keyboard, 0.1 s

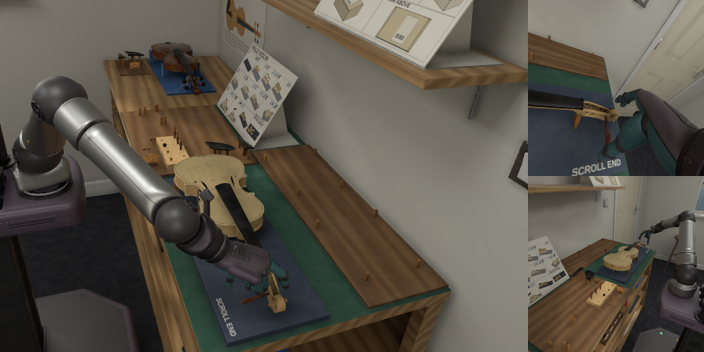R 35 672 689, 17 97 19, 98 -16 -9, 96, tips 15 -9 124, 24 103 125, 6 103 125, -10 40 66, -22 39 59. Base. Camera 775, 4 52 86, 100 -8 0

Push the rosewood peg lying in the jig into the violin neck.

> d2 w1 k2 q4 j1 x1
